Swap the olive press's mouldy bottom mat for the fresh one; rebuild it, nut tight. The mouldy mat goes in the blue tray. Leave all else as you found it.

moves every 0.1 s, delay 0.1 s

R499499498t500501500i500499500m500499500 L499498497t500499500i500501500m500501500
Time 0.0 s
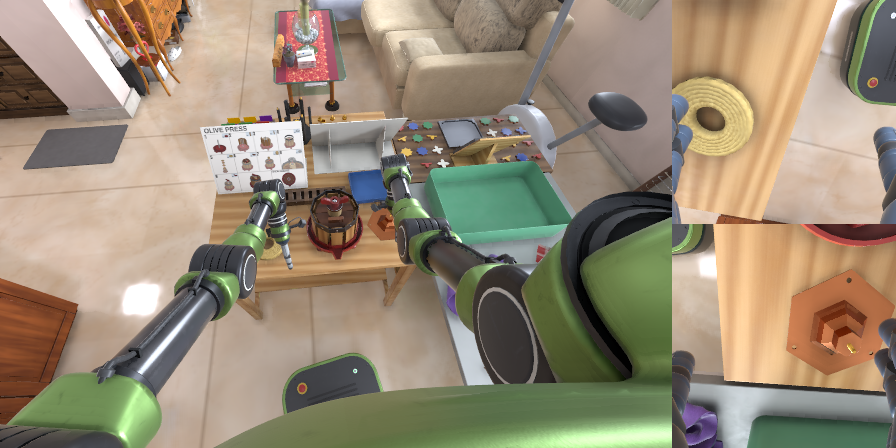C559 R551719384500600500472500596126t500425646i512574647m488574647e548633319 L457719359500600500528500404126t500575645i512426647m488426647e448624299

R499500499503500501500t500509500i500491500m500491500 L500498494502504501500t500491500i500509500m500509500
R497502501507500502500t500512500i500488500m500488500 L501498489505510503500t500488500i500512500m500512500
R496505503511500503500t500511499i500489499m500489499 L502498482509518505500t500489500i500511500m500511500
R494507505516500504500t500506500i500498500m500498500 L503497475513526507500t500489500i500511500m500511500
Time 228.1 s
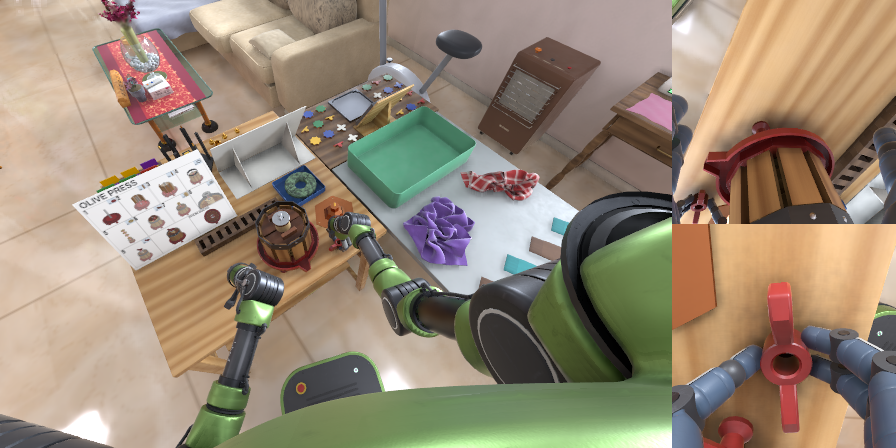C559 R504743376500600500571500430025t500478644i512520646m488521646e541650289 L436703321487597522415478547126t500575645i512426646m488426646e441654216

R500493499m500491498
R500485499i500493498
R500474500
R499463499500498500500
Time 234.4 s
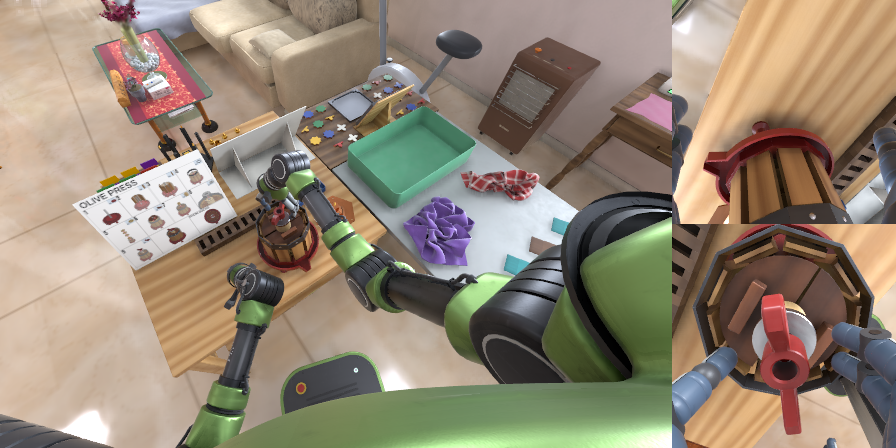C559 R456684376500600500596500472074t500454646i512545647m488545647e522641301 L437703321487597522415478547126t500575645i512426646m488426646e442654216

R526497510
R527499505
R527500500
R528500495
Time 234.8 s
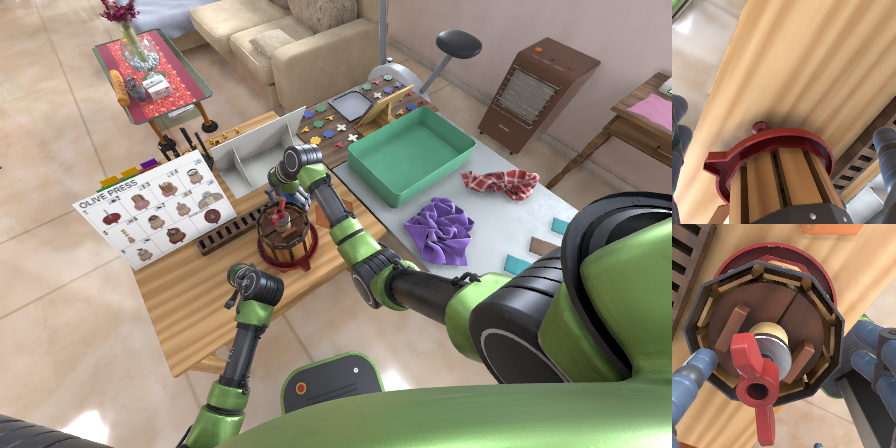C559 R464683380500600500596500471097t500442646i512557647m488557647e525641302 L437703321487597522415478547126t500575645i512426646m488426646e441654216

R529500488
R529500480
R525500469
R517500459t500502500
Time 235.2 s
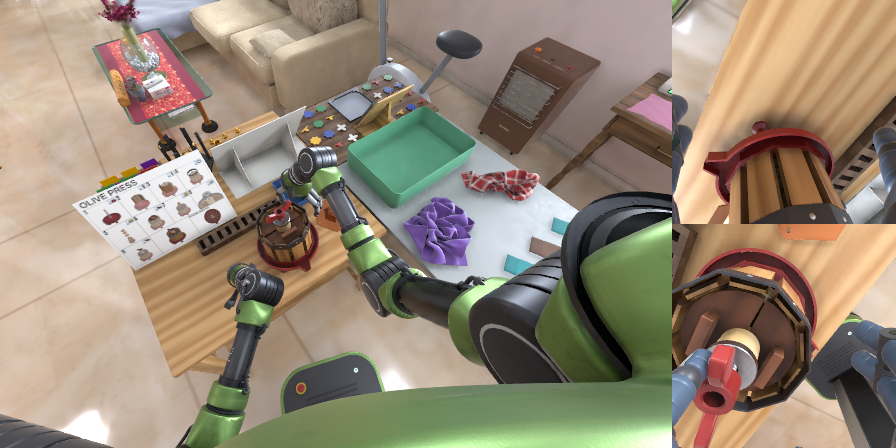C559 R474683377500600500596500471099t500441645i512557647m488557647e531645297 L437703321487597522415478547126t500575645i512426646m488426646e442654215

R502500456
R486501459
R470500471t500502500
R460500485
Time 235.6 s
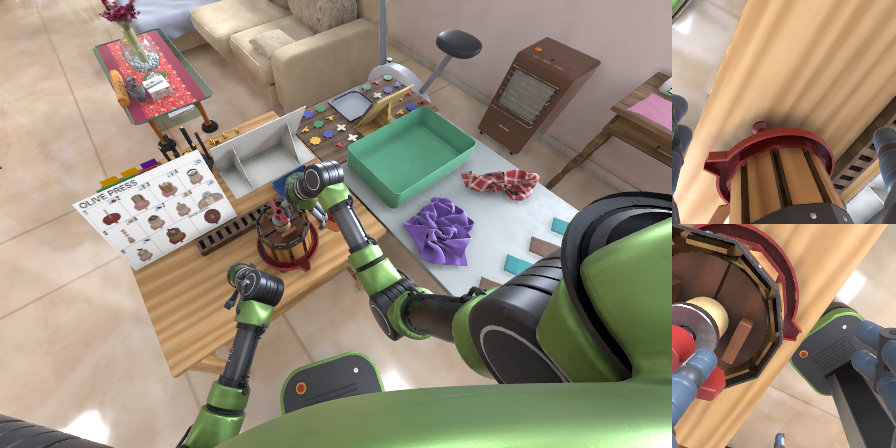C559 R476683364500600500596500471097t500442645i512557647m488557647e535650287 L436703321487597522415478547126t500575645i512426646m488426646e441654216

R458500504
R462500520t500498500
R476500533
R490500541t500497500
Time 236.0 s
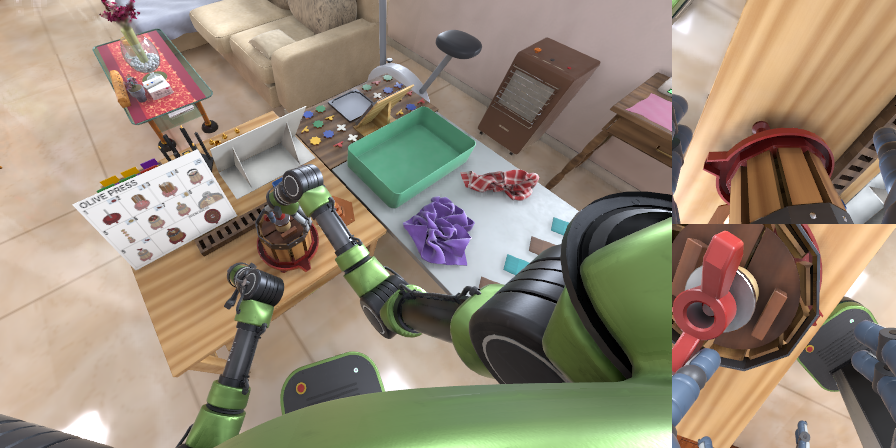C559 R463684363500600499596499471095t500445645i512557647m488557647e529647290 L437703321487597522415478547126t500575645i512426646m488426646e441654216

R509500541
R525500535t500498500
R538499522t500498500
R544500506
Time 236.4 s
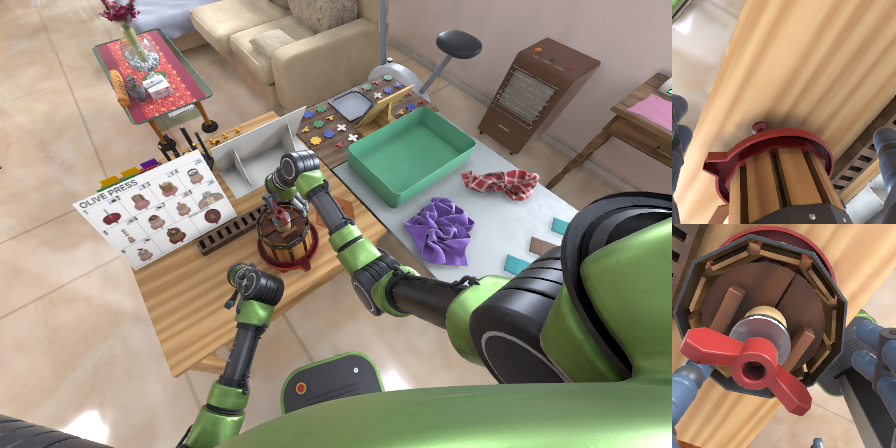C559 R463684376500600499596500471098t500442645i512557647m488557647e526643300 L437703321487597522415478547126t500575645i512426646m488426646e442654216

R542500488
R535500472t500502500
R520500461
R505500456t500503501
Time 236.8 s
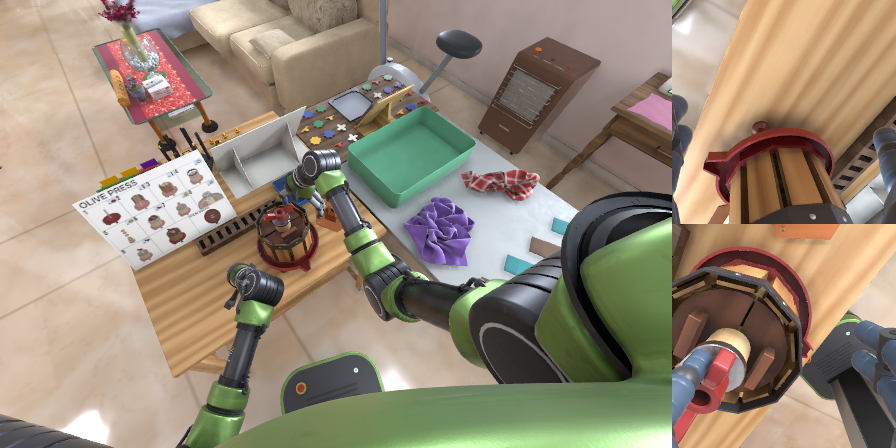C559 R476684375500600500596500471101t500439645i512557647m488557647e532646295 L437703321487597522415478547126t500575645i512426646m488426646e441654215

R486501459t500503501
R471501467
R461500482
R457500498
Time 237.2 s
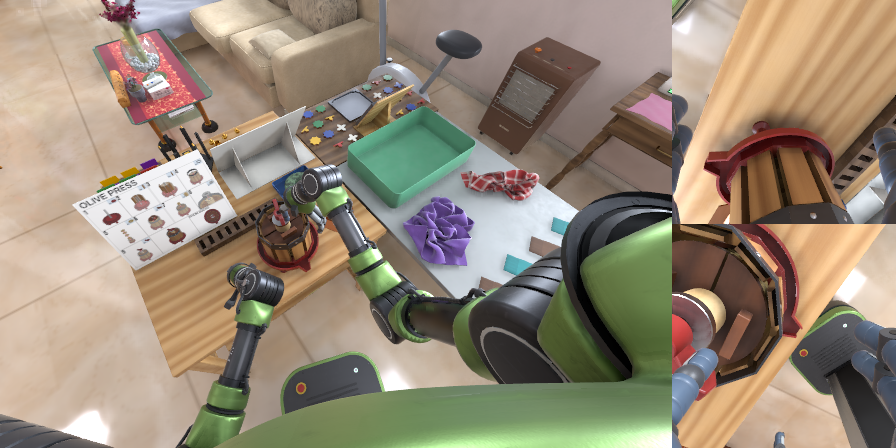C559 R472685362500600500596500471096t500443646i512557647m488557647e533650286 L436703321487597522415477547126t500575645i512426646m488426646e441654216

R461500517
R470500530t500499499
R487500539t500498499
R503499542
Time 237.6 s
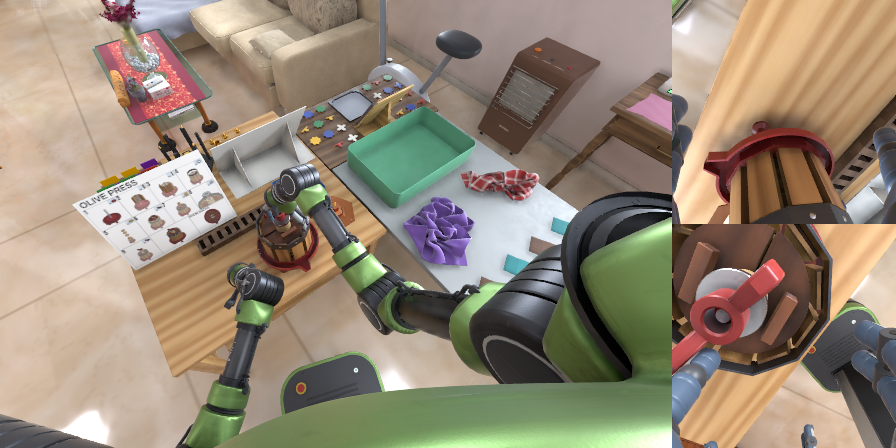C559 R461685366501600499596499471095t500444646i512557647m488557647e528646292 L437703321487597522415478547126t500575645i512426646m488426646e441654216

R522500537t500497499
R535499527
R543500509
R544500493
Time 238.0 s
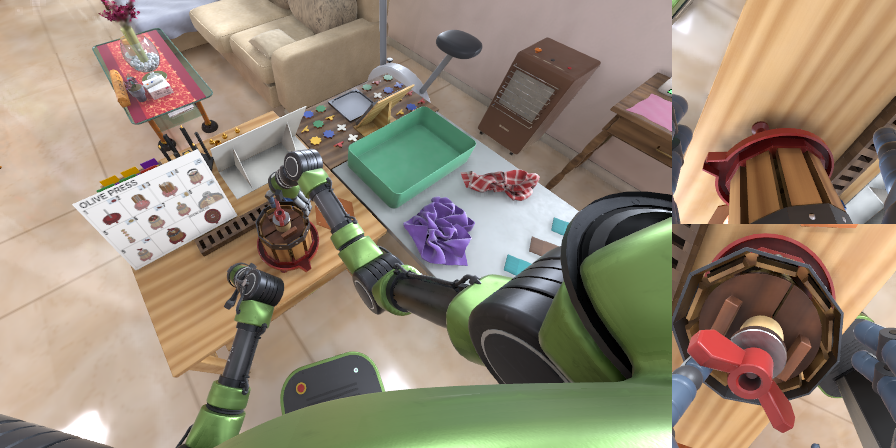C559 R465685378500600499596500471099t500441645i512557647m488557647e527643300 L437703321487597522415478547126t500575645i512426646m488426646e442654216

R536500475
R525500463t500502501
R508500457
R491501457t500503501
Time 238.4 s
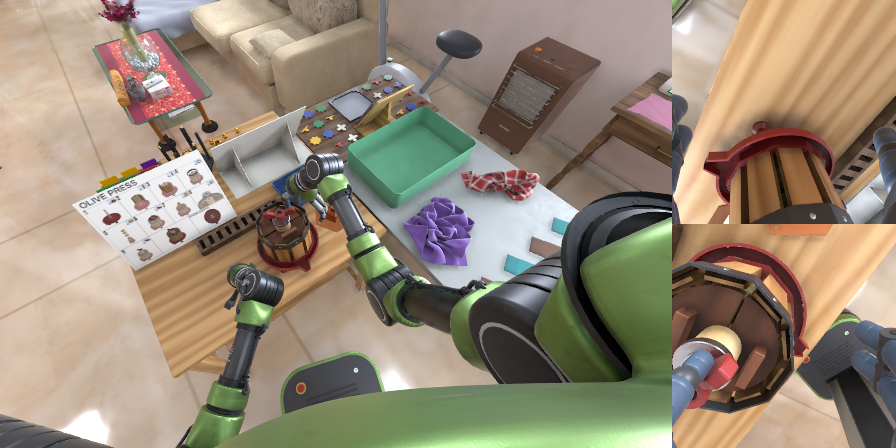C559 R477685373500600500596500471100t500440645i512557647m488557647e533647293 L437703321487597522415478547126t500575645i512426646m488426646e441654215

R474501465
R463501477
R458500495
R459500512
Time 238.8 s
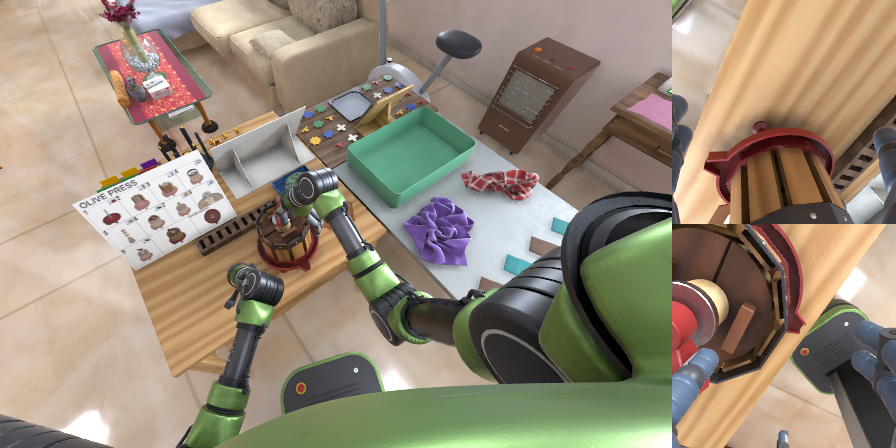C559 R472686362500600500596500471096t500443646i512557647m488557647e534650286 L436703321487597522415477547126t500575645i512426646m488426646e441654216

R468499528
R481499538t500498500
R500499541
R517500539t500497500
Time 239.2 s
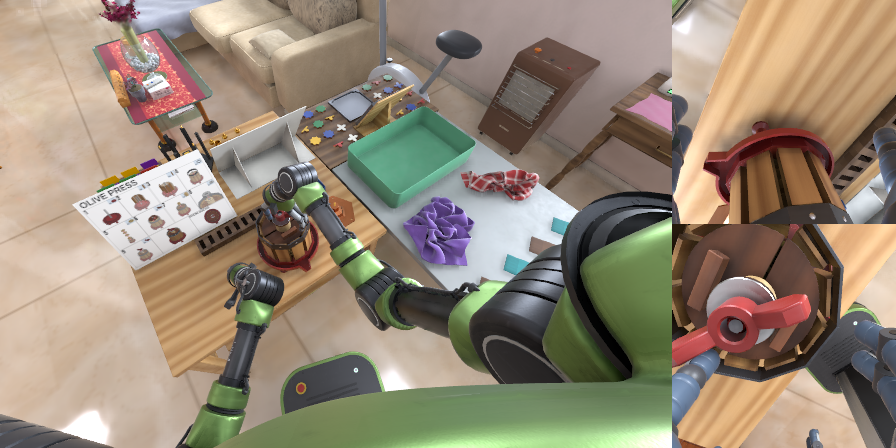C559 R460686370500600499596499471096t500443646i512557647m488557647e526644297 L437703321487597522415478547126t500575645i512426646m488426646e442654216

R532500528t500498499
R541500515
R544500496
R540500480
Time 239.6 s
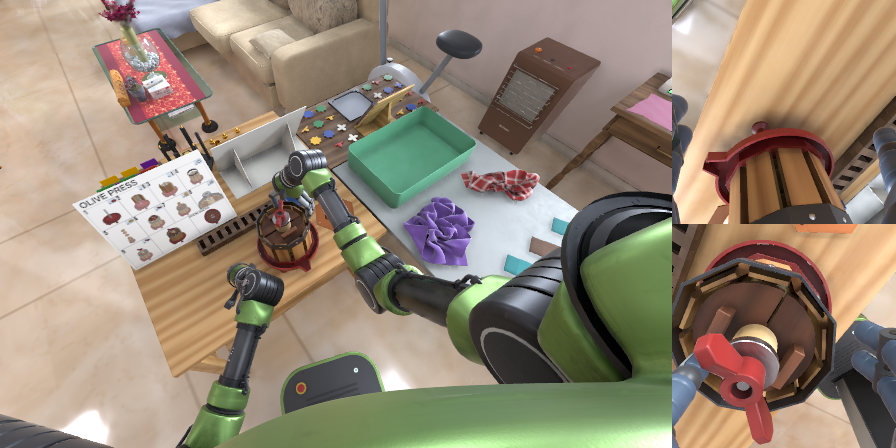C559 R470686378500600499596500471100t500440645i512557647m488557647e530644298 L437703321487597522415478547126t500575645i512426646m488426646e442654215

R528500466t500502500
R513500458t500503501
R495500457t500503501
R479500462t500503501
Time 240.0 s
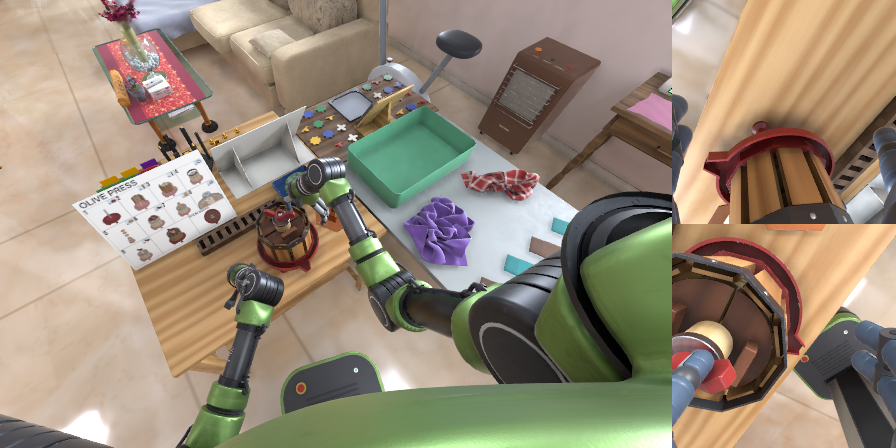C559 R478686370500600500596500471100t500440645i512557647m488557647e534649290 L437703321487597522415478547126t500575645i512426646m488426646e441654216

R465501475
R458501489
R458500508
R464500523t500499500
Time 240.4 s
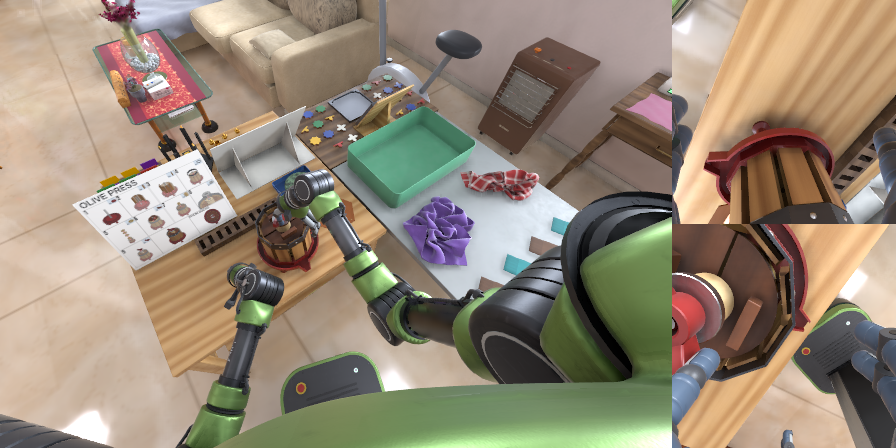C559 R469687361500600500596500471096t500444646i512557647m488557647e533650286 L436703321487597522415477547126t500575645i512426646m488426646e441654216

R477499532t500498500
R490499535t500497499
R503499531t500497499
R511499526
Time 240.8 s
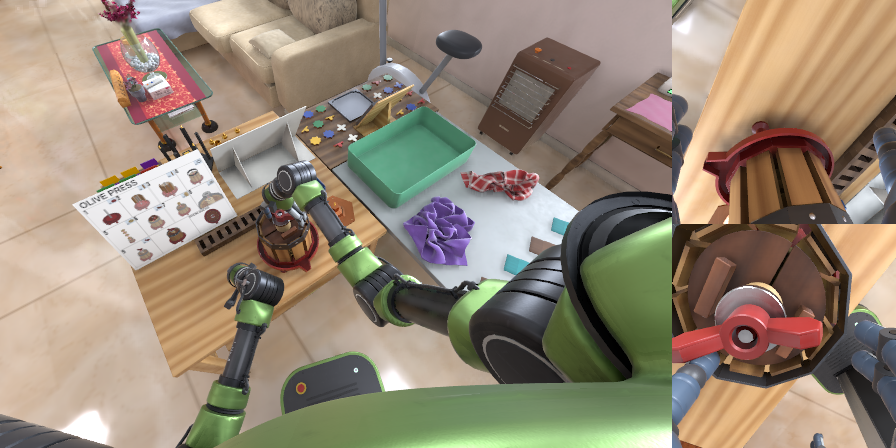C559 R460687370500600499596499471096t500443646i512557647m488557647e526645295 L437703321487597522415478547126t500575645i512426646m488426646e442654216

R515499519
R516499514t500499500
R515500509
R513500506
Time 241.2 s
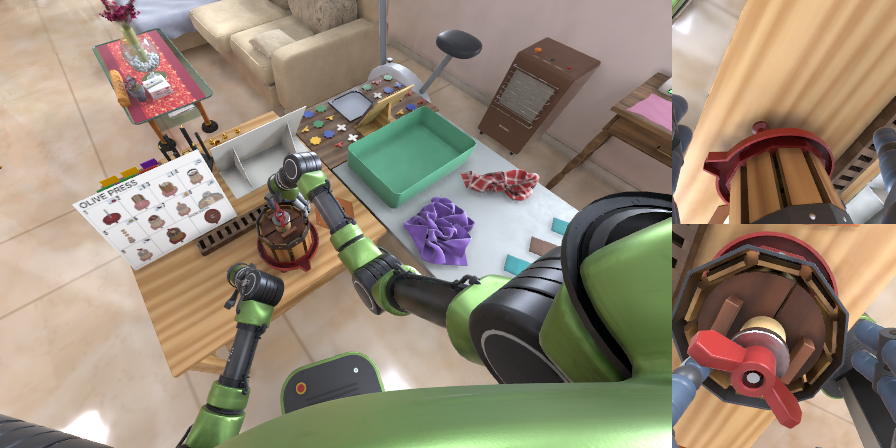C559 R463687377500600499596500471099t500441645i512557647m488557647e526643300 L437703321487597522415478547126t500575645i512426646m488426646e441654216

R509500503t500501500
hold
Rt500502500
R502499499t500503501
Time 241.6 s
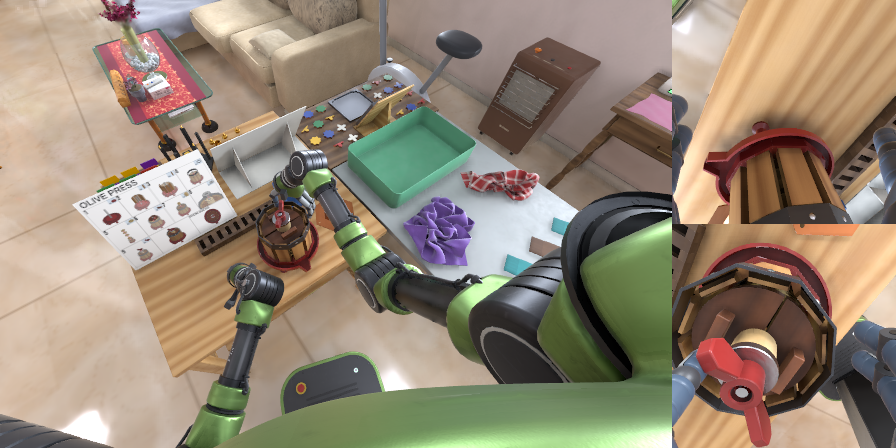C559 R467687379500600500596500471100t500440645i512557647m488557647e527643300 L437703321487597522415478547126t500575645i512426646m488426646e442654216

hold
Rt500504501
hold
R504500499
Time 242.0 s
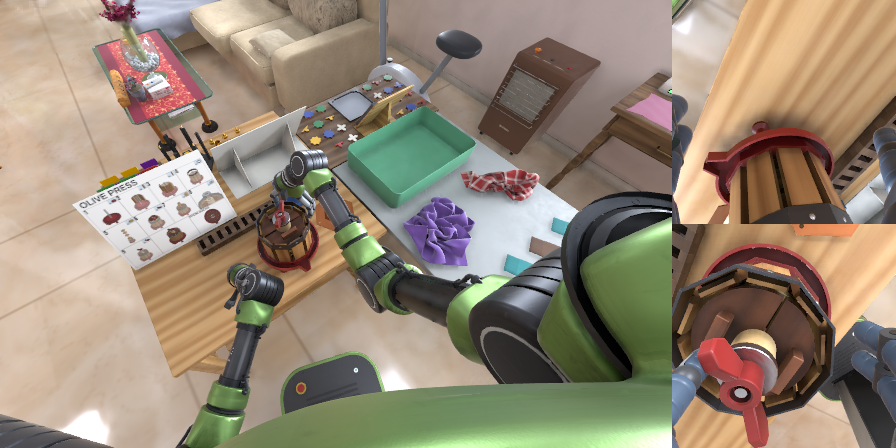C559 R467687379500600500596500471099t500440645i512557647m488557647e527643300 L437703321487597522415478547126t500575645i512426646m488426646e442654216

R509500500
R513499499t500504501
R515499499
R514499498t500505501
